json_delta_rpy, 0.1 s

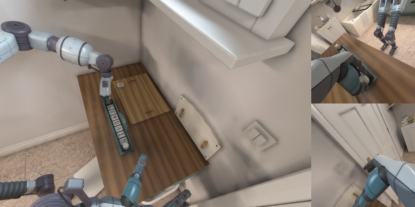R 679 -275 423, 80 46 -40, 46 -88 -10, 119, tips 21 -14 152, 30 130 154, 6 130 155. L 629 371 69, 6 19 -98, 30 93 21, 24, tips 21 -35 153, 34 -79 155, 8 -80 154. Base. Camera 590 -336 855, 32 54 -78, 91 -41 9

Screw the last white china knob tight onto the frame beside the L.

{"left": {"position": {"x": -0.4, "y": -0.1, "z": -0.1}, "rotation": {"roll": -0.1, "pitch": 0.0, "yaw": -12.5}, "grip": 0.08, "thumb": {"thumb_x": -0.9, "thumb_y": 1.5, "thumb_z": 0.5}}}
